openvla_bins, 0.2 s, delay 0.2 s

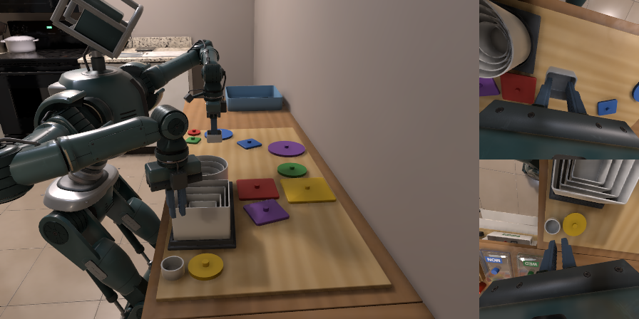R -140 115 811, 1 91 42, 90 -19 40, 11. L -90 -96 1284, 0 91 42, -8 -42 90, 28. Base. Camera 625, 0 -91 -42

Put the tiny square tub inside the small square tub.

126 131 119 129 123 125 26 127 143 91 128 129 128 70 128 128 128
